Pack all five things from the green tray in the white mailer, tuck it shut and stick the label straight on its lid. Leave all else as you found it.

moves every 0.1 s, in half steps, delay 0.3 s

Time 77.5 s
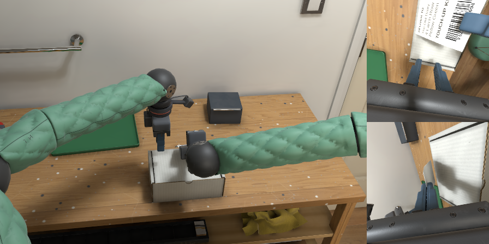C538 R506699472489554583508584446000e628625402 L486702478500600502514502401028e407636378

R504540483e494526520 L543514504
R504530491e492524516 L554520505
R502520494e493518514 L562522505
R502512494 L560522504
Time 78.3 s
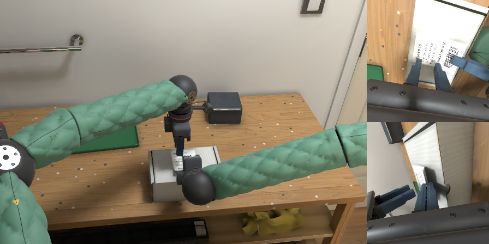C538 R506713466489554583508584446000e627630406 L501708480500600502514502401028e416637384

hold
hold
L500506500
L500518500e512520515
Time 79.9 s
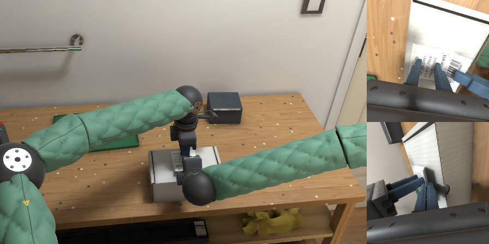C538 R507714466489554583508584446000e626631406 L504716480500600501514501401028e419642388

R502482475500500500538 L499532497
R506472456 L499524497
R508466445e508478484 L499512497e507510507
R509462429e510470478 L501496491
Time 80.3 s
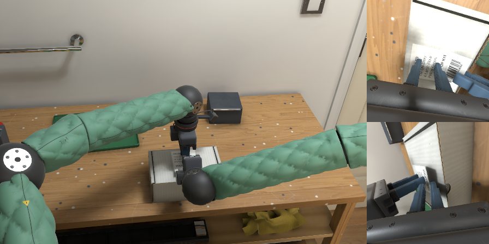C538 R507712464489555583508584446033e627630405 L504716480500600501514501401028e419642388

R512452421e512468474 L502480482
R512448414e515466474 L504476462
R512448414e512468474 L506482448
R507460432e507478483 L506502456
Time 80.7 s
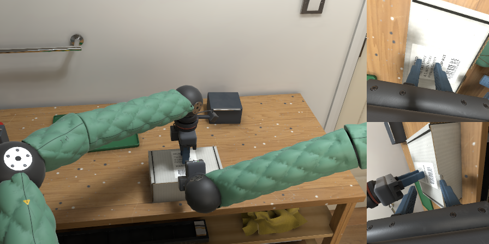C538 R509705451489555583508584446050e630623400 L505715479500600501514500401028e419641387

R505472453e505488489 L503516473
R503488481e501500498 L501526491
Re499504504 L499526497
L501520498
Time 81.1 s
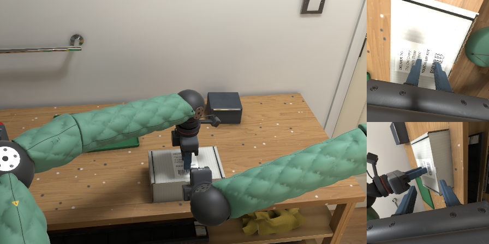C538 R511696437489554583508584446050e632617394 L506715471500600501514501401028e415638384

R499498497 L499524497
hold
hold
hold
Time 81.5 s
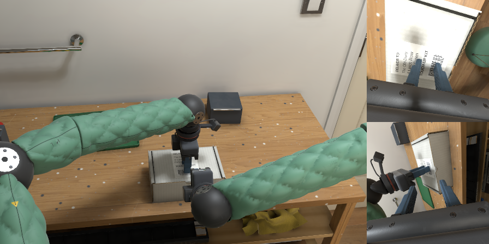C538 R511696436489555583508584446050e632616394 L506717471500600502514502401028e415639384

hold
hold
hold
R500498500
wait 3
L499510497
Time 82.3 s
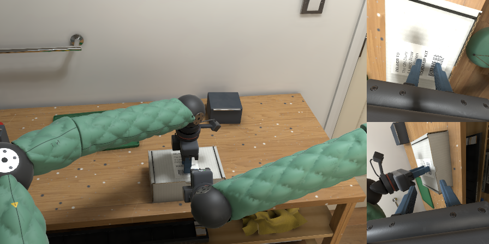C538 R511696436489555583508584446050e632616394 L506717471500600503514503401027e415639384

L499492497
L498460496e506496502
L494428494498502499533e504482493
L479412484e494476484
L461418479500500500500e479480477
L440424475e465484470
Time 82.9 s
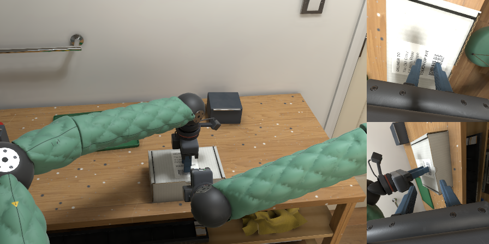C538 R511697437489555583508584446050e633616394 L505714471500600501514501401028e415638384

L432434472e456488466
L426438470e452492463
L431440471e457492464
L445452475
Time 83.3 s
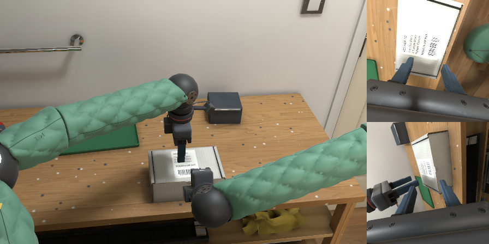C538 R511696436489555583508584446050e633616393 L496696467500600501514501401060e407630374

L463464480
L481482489
hold
hold
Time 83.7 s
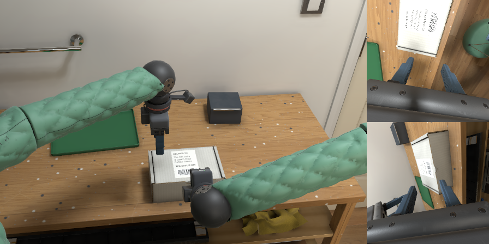C538 R511696436489555583508584446050e633616393 L484686462501600501514501401060e399628367

hold
hold
hold
L502498497
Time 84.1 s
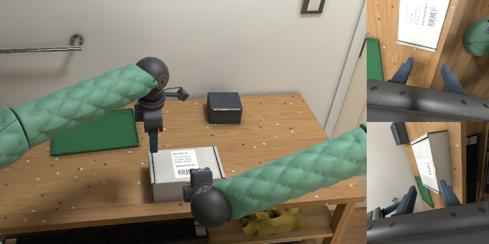C538 R511696436489555583508584446050e632616394 L482684461500600501514501401060e397628365

L504498498
hold
hold
hold
hold
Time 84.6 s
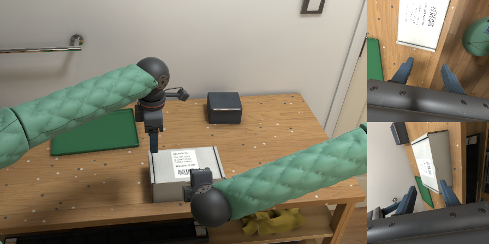C538 R511696436489555583508584446050e632616393 L482684461500600501514501401060e397628365

hold
hold
hold
hold
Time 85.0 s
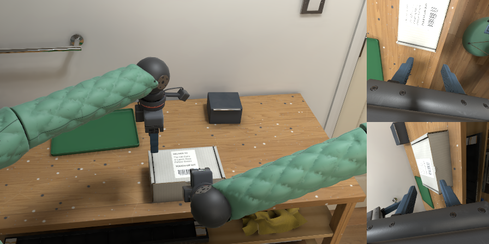C538 R511696436489555583508584446050e632616393 L482684461500600501514501401060e398628366

hold
hold
hold
hold
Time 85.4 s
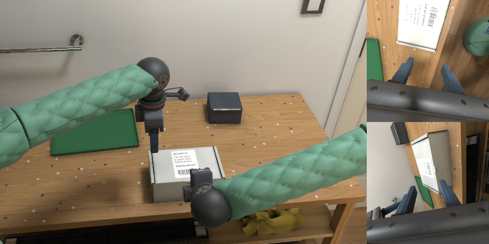C538 R511696436489555583508584446050e632616393 L482684461500600501514501401060e398628366

done
